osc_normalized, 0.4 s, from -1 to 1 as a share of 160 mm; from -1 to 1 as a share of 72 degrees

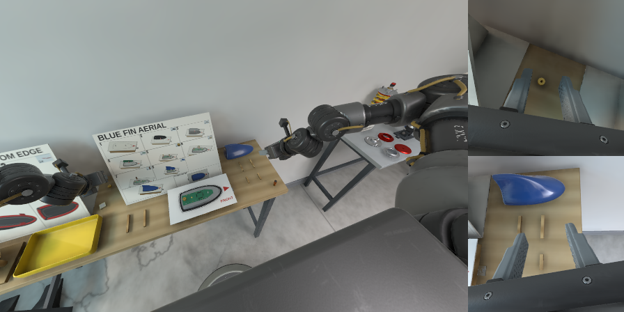R 512 -308 146, 65 14 -74, 21 -98 0, 50. L 631 383 87, 68 13 -72, 18 -98 0, 36. Base. Camera 125 -25 625, 63 -22 -75, -32 -95 0

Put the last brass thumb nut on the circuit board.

[0.000, 0.000, 0.000, 0.000, 0.000, 0.000, 0.09, 0.012, 0.003, -0.040, -0.003, 0.000, 0.001, 0.34, 0.000, 0.000, 0.000]
